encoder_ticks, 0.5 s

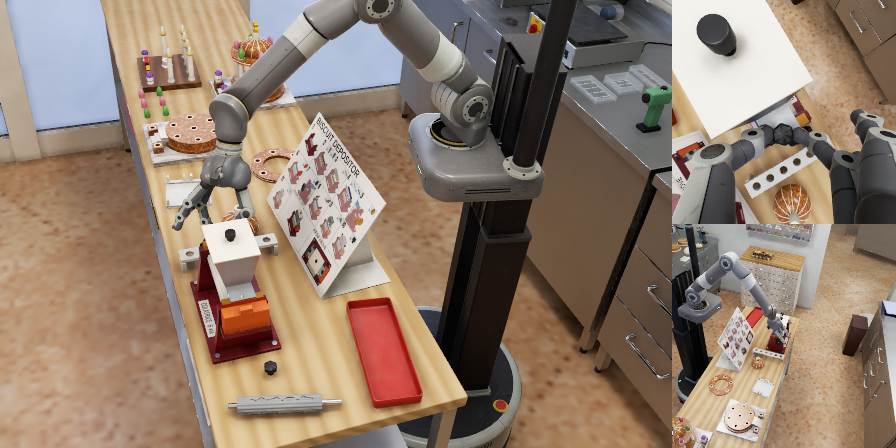R joints -16 36 -10 101 31 45 -15, 648 172 193, 14 35 -93, 93 -37 0, 23, tips 0 -25 175, 30 95 176, 0 21 178, -30 108 170. Torso joints 898. Base. Camera 625 1538 1333, -14 -76 -64, -99 13 5
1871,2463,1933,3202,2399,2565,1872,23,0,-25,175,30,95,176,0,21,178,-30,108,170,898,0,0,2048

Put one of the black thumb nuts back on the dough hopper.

1879,2469,1940,3191,2383,2581,1849,28,0,-29,175,30,95,176,0,24,178,-30,109,170,898,0,0,2048
